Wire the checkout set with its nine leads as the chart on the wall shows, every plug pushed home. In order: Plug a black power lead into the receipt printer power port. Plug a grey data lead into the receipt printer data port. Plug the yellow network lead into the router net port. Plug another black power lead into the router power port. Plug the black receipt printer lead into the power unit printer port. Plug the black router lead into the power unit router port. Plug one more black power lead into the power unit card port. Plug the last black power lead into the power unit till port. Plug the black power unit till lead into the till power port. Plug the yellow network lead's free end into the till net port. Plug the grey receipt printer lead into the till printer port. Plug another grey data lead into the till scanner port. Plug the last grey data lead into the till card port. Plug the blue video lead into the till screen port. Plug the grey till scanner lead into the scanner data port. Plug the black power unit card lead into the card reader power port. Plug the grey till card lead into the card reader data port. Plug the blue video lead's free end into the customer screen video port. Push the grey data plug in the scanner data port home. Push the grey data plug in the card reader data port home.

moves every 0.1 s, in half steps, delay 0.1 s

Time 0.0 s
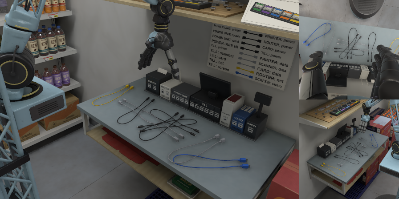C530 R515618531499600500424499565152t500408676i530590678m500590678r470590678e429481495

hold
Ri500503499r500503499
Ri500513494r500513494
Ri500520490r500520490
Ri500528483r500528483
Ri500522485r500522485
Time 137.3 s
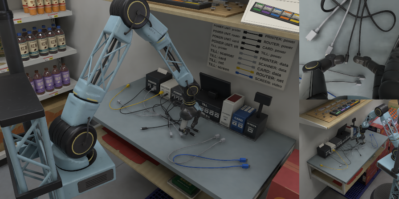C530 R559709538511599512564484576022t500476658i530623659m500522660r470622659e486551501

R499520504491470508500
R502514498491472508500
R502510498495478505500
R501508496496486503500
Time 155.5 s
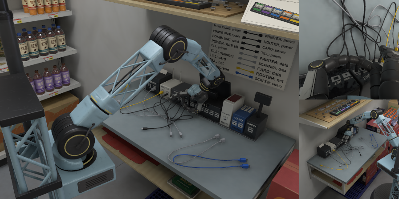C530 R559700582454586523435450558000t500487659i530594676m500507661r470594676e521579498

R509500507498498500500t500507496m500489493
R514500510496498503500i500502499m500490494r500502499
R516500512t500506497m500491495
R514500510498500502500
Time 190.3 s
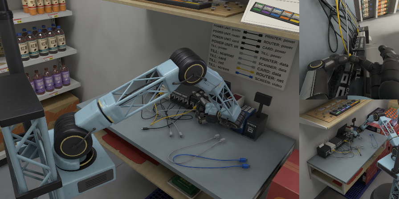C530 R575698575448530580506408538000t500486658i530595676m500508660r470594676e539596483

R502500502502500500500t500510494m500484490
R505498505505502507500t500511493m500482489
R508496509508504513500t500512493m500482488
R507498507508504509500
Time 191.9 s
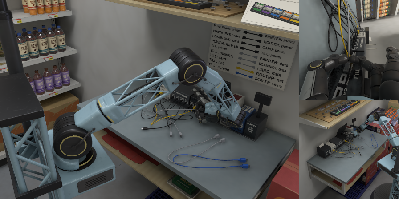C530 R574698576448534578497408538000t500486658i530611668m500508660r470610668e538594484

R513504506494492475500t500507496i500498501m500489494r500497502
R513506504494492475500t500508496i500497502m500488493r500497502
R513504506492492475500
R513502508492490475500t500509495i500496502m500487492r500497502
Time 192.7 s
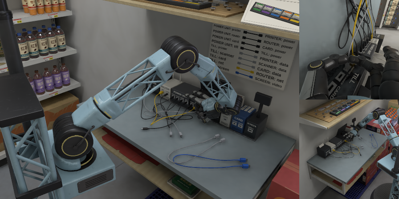C530 R574701575454556568464418544000t500486658i530604671m500508660r470603672e531585488

R511500508492492477500t500511494i500496502m500484490r500496502
R509498509498494486500t500510494i500496502m500485491r500496502
R509498509504496497500t500509495i500498501m500487492r500498501
R511498508509498509500t500507497i500501500m500490495r500501500
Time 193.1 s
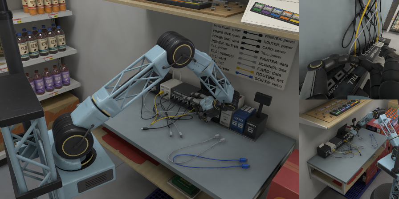C530 R575702574458564565454424545000t500486658i530600674m500507660r470599674e527581490

R510498511514498514500t500504498i500505498m500494497r500505498
R509498509516498514500i500509495m500495497r500509495
R509498509514500512500i500509494r500510494
R510498511509500509500i500508495m500494497r500508495
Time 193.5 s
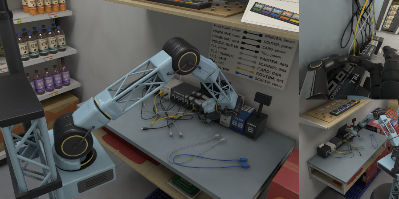C530 R575701574453553570461416537000t500485658i530606671m500508660r470606671e532586486

R509498509
R509496509499498496500t500505498i500502499m500492496
R509496509495498493500t500506497i500499501m500492495r500499500
hold
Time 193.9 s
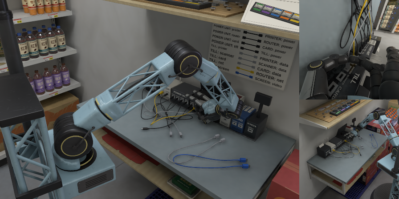C530 R575702574452551571462415536000t500485658i530612667m500508660r470612667e534588485

Rt500507496i500497502m500490494r500498502
hold
Rt500508496m500489494r500497502
Ri500497502m500488493
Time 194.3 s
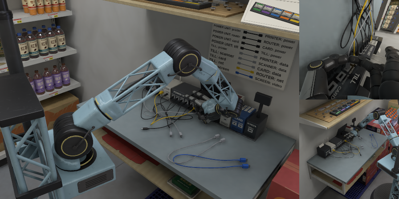C530 R575702574452553570461416537000t500485658i530609669m500508660r470610668e533587486

R510494511497500494500
R510492511492500489500t500509495i500496502m500487492r500496502
R508490513489504483500
R508492513491508481500t500507496i500498501m500491494
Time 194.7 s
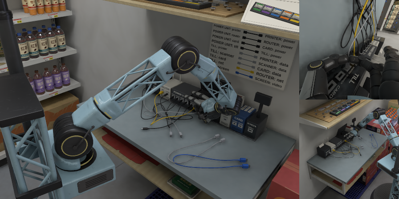C530 R575701574457559568457420542000t500485658i530605671m500507660r470605671e530583487

R508494513495510485500t500505498i500501499m500494497r500501499
R512496510501506492500t500504498i500505497m500495497r500506497
R514500510507500503500i500507496r500508495
R515500508512494512500i500507496r500507496
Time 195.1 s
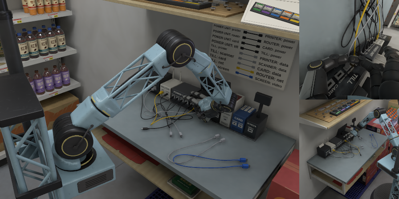C530 R574701575464562570455423545000t500485658i530608670m500507660r470608669e527579487

R515500508515490520500
R515498506514488522500
R513496508510492515500t500505498m500493497
R510494511505496503500
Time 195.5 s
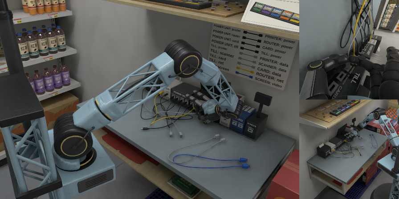C530 R575702574451550572464414535000t500485658i530613667m500508660r470613666e534588484

R510492511497500494500t500506497i500499500m500492496r500498501
R510496511492500491500i500498501m500491495r500497502
Rt500507496i500497502m500491494r500496502
Rt500508496i500496502m500490494r500497502
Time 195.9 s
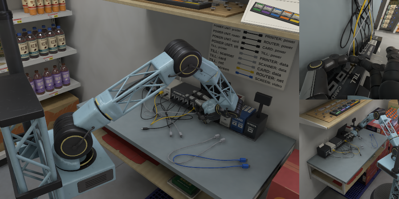C530 R575701574453553571461416537000t500485658i530611667m500507660r470610668e533587485

Ri500496503m500489493r500497502
Rt500509495i500496502r500497502
Ri500497502m500488492r500496502
R508494511503504506500t500510495i500496502m500487492r500496502
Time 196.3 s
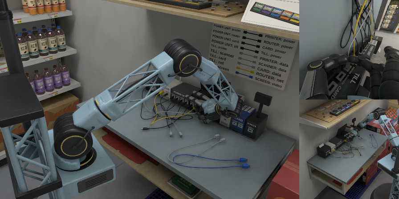C530 R575702574453553570461416537000t500485658i530607670m500507660r470607670e533587485

R508490511505508515500i500497502r500496502
R508490509505512519500t500510494i500496502m500486491r500497502
R508490509507512519500t500511494i500496502m500485491r500496502
R509492509507512517500
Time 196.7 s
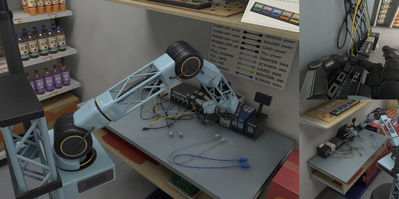C530 R574700575452546575474411537000t500485658i530603672m500507660r470603672e535589483

R509494509507512519500t500512493i500497502m500484490r500496502
R509492507507512519500i500496502m500483489r500497502
R511492504505512519500t500513493i500496502r500496502
R511492504505512517500
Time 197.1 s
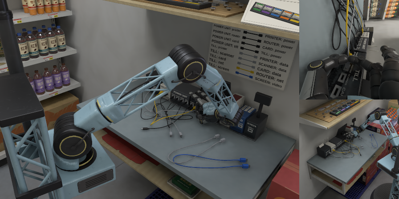C530 R574699575453536581490407535000t500485658i530598675m500506660r470599674e537591480

R509492507507512517500i500497501r500497501
R509492505507512519500
R509494505507514517500
R507496507503518506500
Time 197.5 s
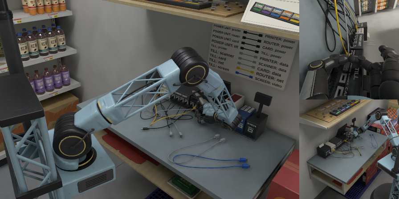C530 R575697576457526586507406532000t500486659i530595676m500507660r470595676e539593476

R507498505499524496500
R509498503498526490500
R510500500498524490500
R516500497499510496500
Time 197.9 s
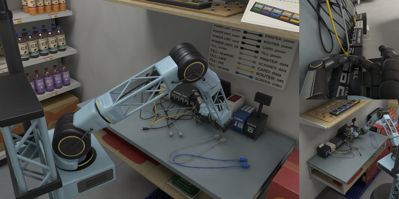C530 R574697578474527593511405530000t500486659i530595676m500507661r470595676e536586472

R520498497500494500500
R522500497503482504500t500514492m500482488
R522500497503478506500
R518502499
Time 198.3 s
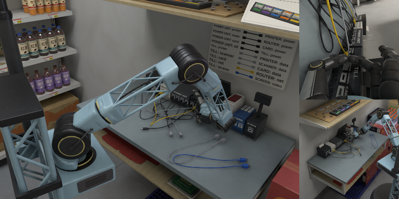C530 R574697577466525590511405531000t500486659i530595676m500507661r470595676e538589473

R512502502500502498500
R511500504499512494500
R509500505499514492500
R511500504500502498500
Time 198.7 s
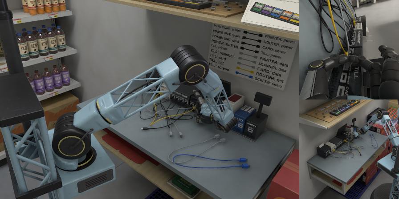C530 R574697577467526591511405531000t500486659i530595676m500507661r470595676e538590473

R514500502502488502500
R514502502502488502500
hold
hold
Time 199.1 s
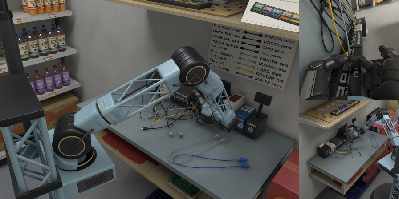C530 R575697577462525589511405531000t500486659i530595676m500507661r470595676e539592473

hold
hold
R510500500
R508500499
R506500497
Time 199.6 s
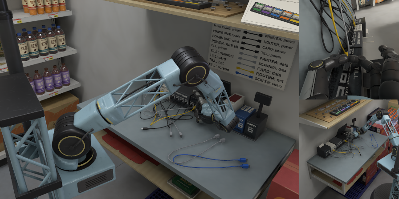C530 R575697577463525589511405531000t500486659i530595676m500507661r470595676e539591473

R501500492
R496496488
R490496489
R491496493t500510494i500499501m500485490r500499501
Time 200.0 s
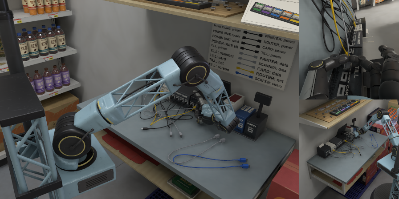C530 R574696575463525590510405530000t500487659i530595676m500507661r470595676e539590472

R495498497t500507496m500490494r500498501
Rr500499501
hold
hold
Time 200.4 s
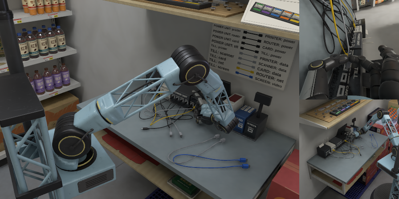C530 R573696574463525589510405530000t500486659i530594677m500507661r470594677e538590472

R499492494494502499500
R498484488485506496500
R495484479472510492500t500508495i500501499m500489493
R491492471460514490500
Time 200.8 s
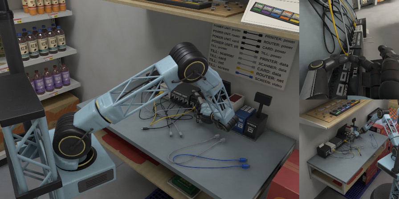C530 R573695573465530589510407535000t500486659i530594677m500507661r470594677e536585472

R488498463454518491500t500509495m500487492
R489504457452518490500t500510494m500485490
R488508449452518490500t500511493m500483489e415424536
R485510442454520489500t500512493m500482488e412430534
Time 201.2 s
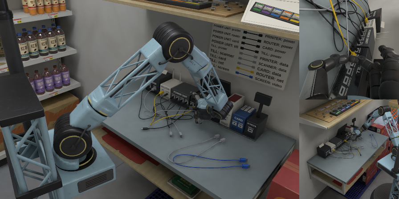C530 R571695565478558579510421561000t500487659i530595676m500507661r470594677e521568476

R484512436456520489500t500513492m500480487
R483518434456520489500
R484528440455520487500
R485534446455520487500m500480486
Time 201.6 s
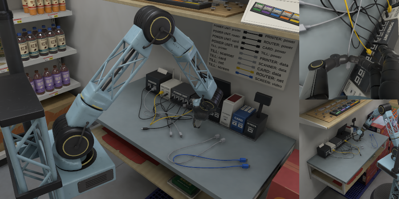C530 R568699551493581559516443580000t500487659i530595676m500507662r470594677e504555482

R489530457458520489500e446484555
R493522469460520490500e451492559
R495514481462518492500e450500567
R496508490465516494500e449506573
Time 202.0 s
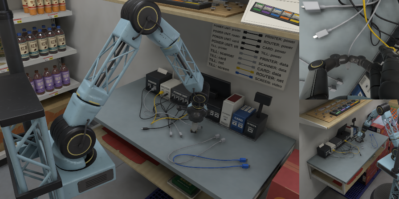C530 R566705541507594533525467591000t500487659i530595676m500507662r470594677e493551491

R498502498467514493500e450510577
R498504500468514493500e454518580
R497514505467516493500e461528585
R497522507469514495500e472534577
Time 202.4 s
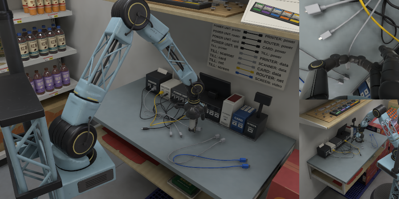C530 R565707539513599509535487593000t500487659i530595676m500507662r470594677e484553505

R499526504479508497500e487532559
R500524500490504500500
hold
hold
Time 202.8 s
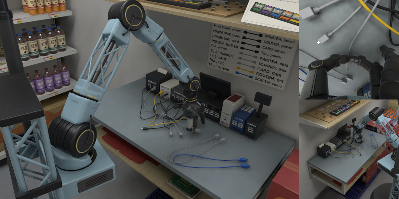C530 R565710539516599496541497591000t500487659i530598674m500507662r470594677e481557515

hold
R500500500500500500500
hold
hold
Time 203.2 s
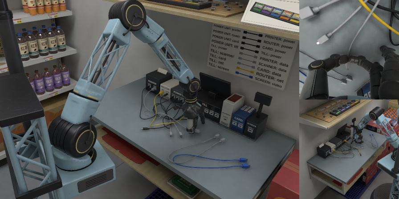C530 R565710539516599499541495591000t500487659i530596675m500507662r470594677e481556513

hold
R500502500
hold
hold
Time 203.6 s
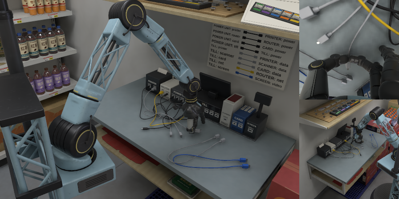C530 R565710539516599498541495591000t500487659i530595675m500507662r470594677e481556514

hold
R500500500500500500500
hold
hold
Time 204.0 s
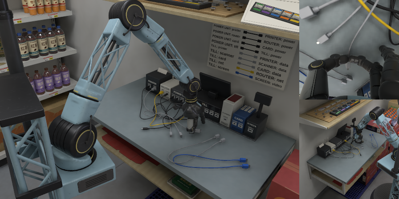C530 R565710539516599498541495591000t500487659i530595676m500507662r470594677e481556513

hold
hold
Rt500512492i500501500m500482487r500502499
Rt500505495i500510495m500492492r500512494
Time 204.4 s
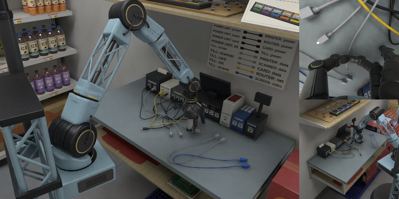C530 R565710539516599498541495591000t500487659i530595676m500507662r470594677e481556513

Rt500494499i500521488m500507497r500520489
Rt500490499i500521487m500514499r500526483
Rt500488500i500516489m500515500r500519486
Rt500492500i500512491m500510501
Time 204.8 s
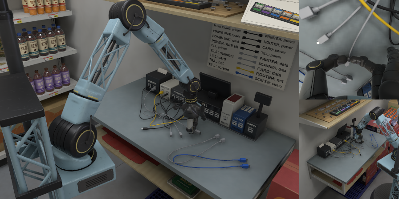C530 R565710539516599498541495591011t500481658i530615664m500516659r470617664e481556513

Rt500496500m500503500r500505495
Rt500499500
R500498500496500501500
R500490500490500502500
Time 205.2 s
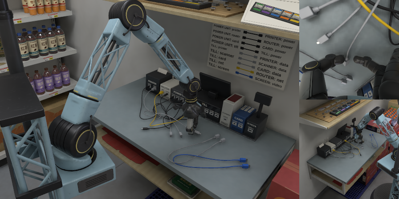C530 R565710539516599497541496591023t500476657i530625657m500522660r470624657e481556514

R508484499490502502500
R531478489492502499500
R544478483492502499500
R534482486
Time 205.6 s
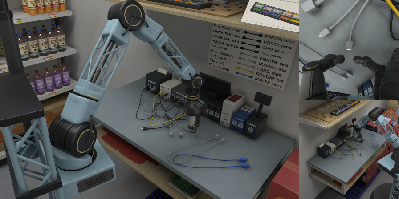C530 R569706537516598491542502591023t500476658i530625657m500522660r470625657e480558516

R517488493
R508492497
hold
hold
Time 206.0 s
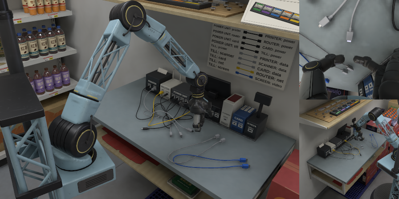C530 R573704536515598489542503591023t500476658i530625657m500522660r470625657e481558516

hold
R494502501505496503500t500503500m500498500
R488502504511494506500t500502499m500497499r500499501
R484500503518492509500t500506498i500497503m500491496r500496503
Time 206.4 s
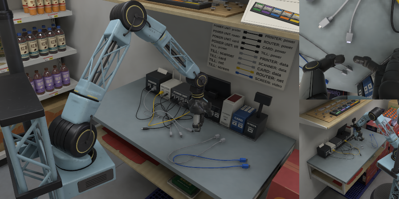C530 R572704537514599492541502591021t500477658i530625657m500521660r470625657e482558515

R479498505522490513500t500501500i500500499m500499500r500501500
R479498507525488514500t500503499i500499501m500496499r500498502
R479498507527488514500t500499501i500502498m500503502r500502499
R477500508527488514500m500502502
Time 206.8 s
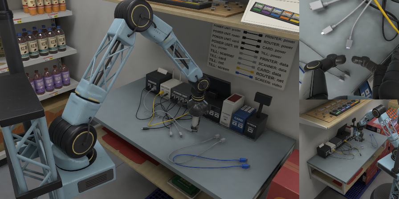C530 R568704538506600508534491594013t500480657i530624658m500516658r470623659e487554504

R477500508527488514500r500504496
R479500507527488514500i500502498r500503497
R479498507527488514500i500504496
R477498510525490514500i500504496r500504496e533504452
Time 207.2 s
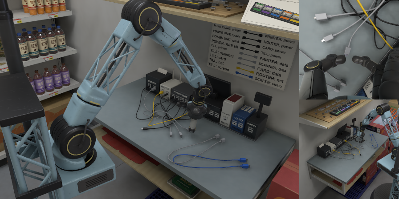C530 R562704541495597526527476593016t500479657i530622660m500519660r470622659e495552490

R475500510520492513500r500504496
R475500510513494508500
R479500507507498503500i500503497
R486498504r500503497
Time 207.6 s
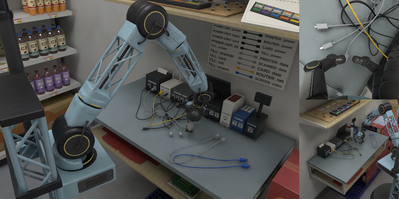C530 R557704543487592537524467591017t500479657i530622660m500519660r470622659e500552483

R494500503i500503497
hold
Rr500503497
R498502500
R496508501500502498500i500503497
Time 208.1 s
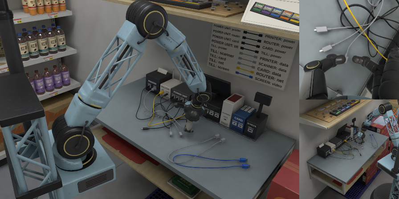C530 R556704543487592537524467591017t500479657i530621660m500519660r470621660e500552482

R492516499499504496500r500503497
R490524502499506494500
R493528505499506492500i500503497
R499524504497504492500r500503497
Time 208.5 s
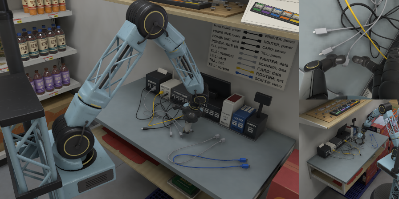C530 R555707544491592537526466591017t500479657i530620661m500519660r470620661e500552483

R502516502499504494500i500503497
R502508502i500503497r500503497
R502504500i500506495r500503497
Rr500503497
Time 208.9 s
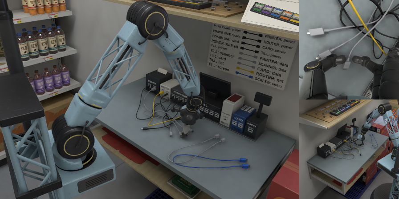C530 R555710544495593536527466590016t500479657i530618663m500519660r470618663e500553484

Rt500499501i500508493r500503497
Ri500503497
Rt500503501m500496500r500509493
Rt500505501m500495500
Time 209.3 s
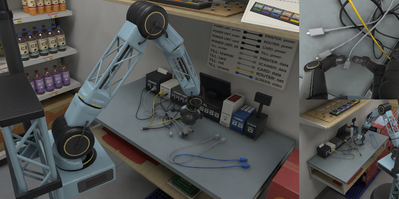C530 R555711544495593536527467590016t500479657i530625657m500519660r470615665e500553484

Rm500495500
Rt500504501m500495500
Rt500504500m500495500
Rt500504500m500495500
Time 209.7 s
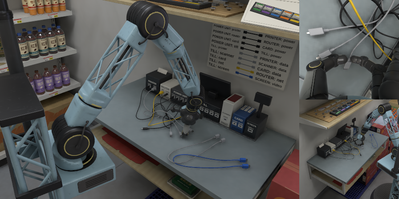C530 R555711544495593536527467590006t500484658i530624657m500513660r470623659e500553484

Rt500504500m500495500
Rt500504500m500495500
Rt500501500m500499500
R500500500t500504497i500497502m500491495r500499500
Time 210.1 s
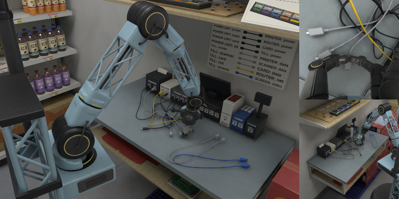C530 R555711544495593536527466590000t500487658i530624657m500509661r470623658e500553484

Rt500509493i500493506m500483488r500496503
Rt500515490i500492506m500476483r500493506
R500498500i500492506r500493505
R500494500i500492506r500495504
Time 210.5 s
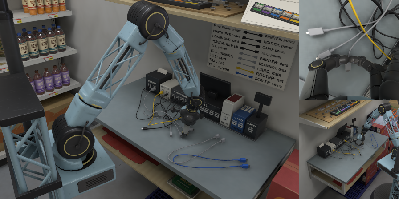C530 R555711544495593536527466590000t500488658i530619662m500507660r470616664e501553484

R500486500i500492505r500495503
R500478500i500492505r500493504
R500472500i500492505r500495503
R500470500i500492505r500493504
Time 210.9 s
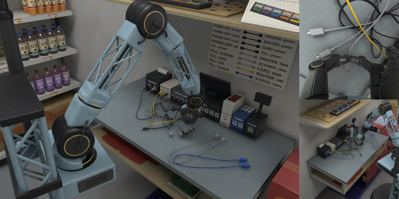C530 R555708544495593537527466590000t500488658i530609668m500508661r470609669e499552483

R500470500i500492504r500493504
R500472500i500492504
R500480500i500493504r500495502
hold
